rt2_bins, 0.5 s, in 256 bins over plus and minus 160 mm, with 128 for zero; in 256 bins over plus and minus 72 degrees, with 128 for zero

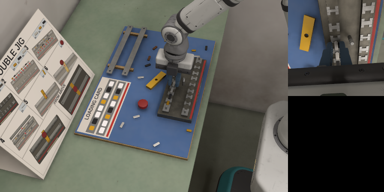R 477 -62 53, 0 0 -100, -100 -6 0, 14. Camera 269 738 991, 23 -59 -77, -94 -33 -3

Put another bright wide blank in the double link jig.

0 129 126 135 128 128 129 214
